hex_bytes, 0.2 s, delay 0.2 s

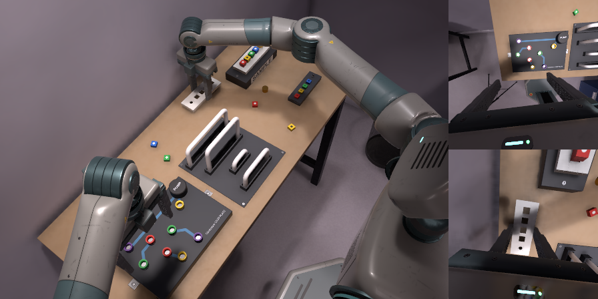R -137 1042 914, 0 100 0, 79 0 -61, 54. L -207 800 299, 0 100 0, 52 0 85, 128. Base. Camera 1065, -5 84 54, 100 6 0

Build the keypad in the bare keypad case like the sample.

9498FA70380F802B95A78800800800800800800000800800800
